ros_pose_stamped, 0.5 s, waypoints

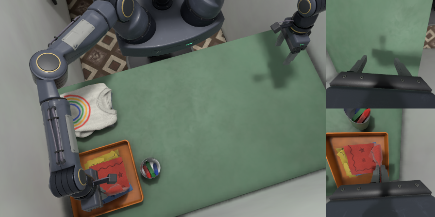R 668 -414 144, 27 9 -96, 96 3 27, 3. L 370 350 171, 20 -3 -98, -96 17 -21, 80. Base. Camera 653 -196 984, -24 7 -97, 29 96 0
right_pose: {position: {x: 0.6681, y: -0.4144, z: 0.1436}, orientation: {x: 0.687, y: 0.713, z: 0.126, w: 0.067}}
right_gripper: {position: 0.0035}
left_pose: {position: {x: 0.3704, y: 0.3498, z: 0.1714}, orientation: {x: -0.641, y: 0.761, z: -0.078, w: 0.068}}
left_gripper: {position: 0.0802}
base: {forward: 0.0000, left: 0.0000, turn_left: 0.000}

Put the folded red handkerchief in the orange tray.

right_pose: {position: {x: 0.6719, y: -0.4136, z: 0.1110}, orientation: {x: 0.693, y: 0.711, z: 0.110, w: 0.052}}
right_gripper: {position: 0.0038}
left_pose: {position: {x: 0.3703, y: 0.3497, z: 0.1715}, orientation: {x: -0.641, y: 0.760, z: -0.079, w: 0.067}}
